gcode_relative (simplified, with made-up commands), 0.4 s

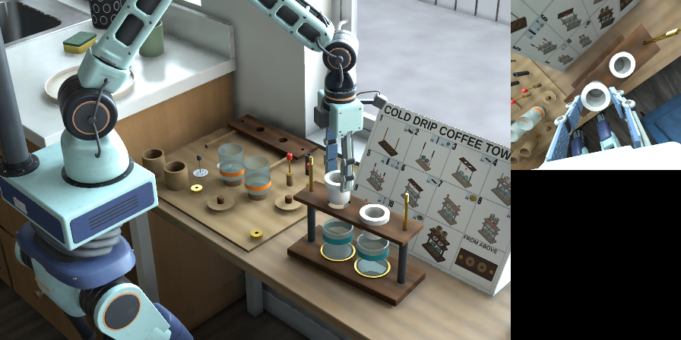R 406 -333 968, 0 1 -100, -40 -92 -1, 61. Base. Camera -690 -1292 1881, 57 63 -53, 73 -69 -4

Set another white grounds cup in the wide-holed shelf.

G91 G1 X0.0 Y-0.1 Z-5.8 A0.0 B0.0 C0.0 S49.8
